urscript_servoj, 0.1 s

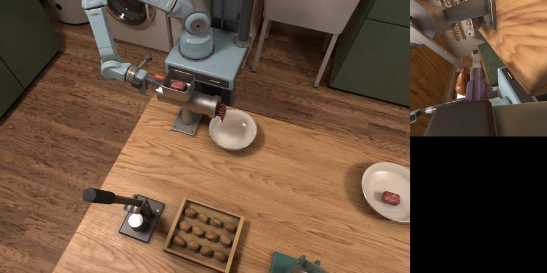R joints 59 50 33 127 23 81 -90, 393 -23 68, -1 99 -13, -1 -13 -99, 0. Torso joints 530. Base. Camera 1071 413 959, -50 -18 -85, -35 94 0
servoj([1.0303, 0.8700, 0.5834, 2.2249, 0.4039, 1.4112, -1.5736])
rq_move(255)
set_torso([0.530])
set_base([0.000, 0.000, 0.0000])

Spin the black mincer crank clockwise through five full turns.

servoj([1.1137, 0.7230, 0.6445, 2.3077, 0.3813, 1.5016, -1.5746])
set_base([0.000, 0.000, 0.0002])
